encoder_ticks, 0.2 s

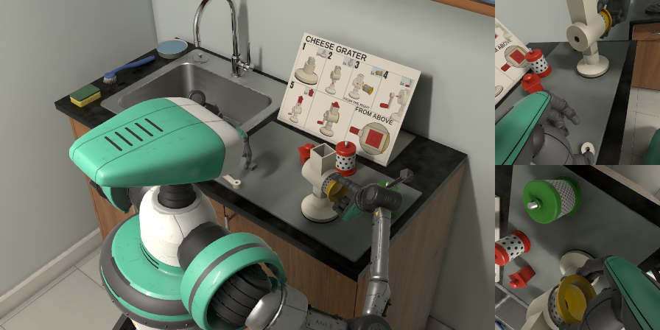R joints 50 30 -43 100 -97 73 -50, 490 44 137, -5 100 -8, 17 -7 -98, 56, tips 15 11 124, 24 83 125, 6 81 125, -10 43 56, -22 42 51. L joints -7 46 31 118 89 -94 -13, 352 327 91, -21 -31 -93, -84 55 0, 27, tips 15 -18 124, 15 -76 125, 6 -43 75, -10 -40 66, -22 -39 60. Torso joints 299. Base. Camera -317 -853 1201, 40 66 -63, 84 -54 -4
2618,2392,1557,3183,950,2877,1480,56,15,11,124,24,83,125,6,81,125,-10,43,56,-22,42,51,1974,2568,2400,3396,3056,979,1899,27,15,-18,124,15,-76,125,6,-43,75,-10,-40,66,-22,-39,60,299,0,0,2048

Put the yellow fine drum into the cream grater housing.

2618,2392,1557,3183,950,2877,1480,41,16,21,124,23,77,125,6,76,124,-10,42,56,-21,41,52,1968,2563,2397,3393,3049,984,1890,26,15,-20,124,15,-75,125,6,-43,75,-10,-41,66,-21,-39,60,299,0,0,2048
